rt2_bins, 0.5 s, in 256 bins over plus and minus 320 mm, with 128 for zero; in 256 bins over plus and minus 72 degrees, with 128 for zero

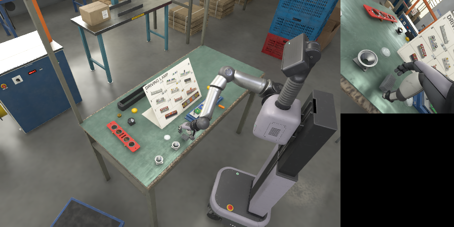R 480 83 842, 0 -1 -100, 94 -33 0, 55, tips 13 5 105, 20 73 106, 6 73 105, -8 34 55. Base. Camera 267 878 1915, 25 -63 -74, -93 -38 1

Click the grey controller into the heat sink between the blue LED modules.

0 128 128 123 128 128 128 81 128 128 128 128 128 128 128 128 128 128 128 128 128 128 128
